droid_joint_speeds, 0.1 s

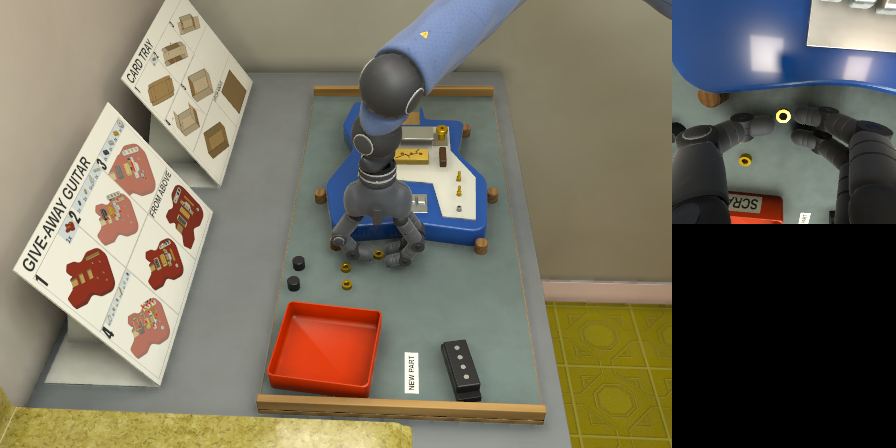R joints 112 25 -117 101 -70 16 -33, 775 -93 16, -1 0 -100, -96 -28 1, 19, tips 0 -22 158, 15 20 160, -15 20 160. Torso joints 545. Base. Camera 490 762 911, 29 -68 -67, -93 -35 -5

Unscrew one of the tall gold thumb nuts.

[0.10, 0.01, 0.06, 0.00, -0.09, 0.11, -0.02, 0.87, 0.000, 0.000, 0.000, 0.000, 0.000, 0.000, 0.000, 0.000, 0.000, 0.001, 0.000, 0.000, 0.00]
